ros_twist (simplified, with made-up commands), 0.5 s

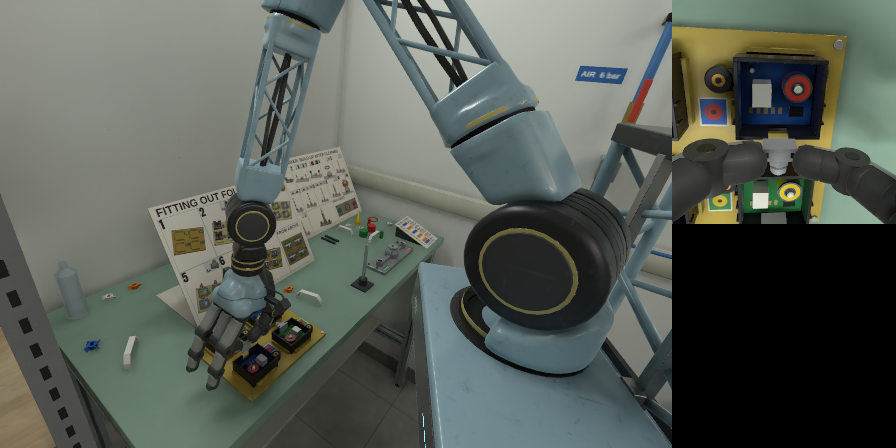R 482 -107 58, 4 9 -99, 44 89 10, 16, tips 0 -23 158, 30 94 176, 0 16 161, -30 95 176. Base. Camera 250 362 584, 12 -89 -43, -98 -17 8

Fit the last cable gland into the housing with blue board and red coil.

twist: {linear: {x: -0.002, y: 0.002, z: -0.029}, angular: {x: -0.04, y: 0.01, z: 0.02}}
gripper: {position: 0.001}
thumb: {thumb_x: 0.000, thumb_y: 0.000, thumb_z: 0.000}
index: {index_x: 0.000, index_y: 0.000, index_z: 0.000}
middle: {middle_x: 0.000, middle_y: 0.000, middle_z: 0.000}
ring: {ring_x: 0.000, ring_y: 0.000, ring_z: 0.000}
cmd_vel: {linear: {x: 0.000, y: 0.000}, angular: {z: 0.000}}
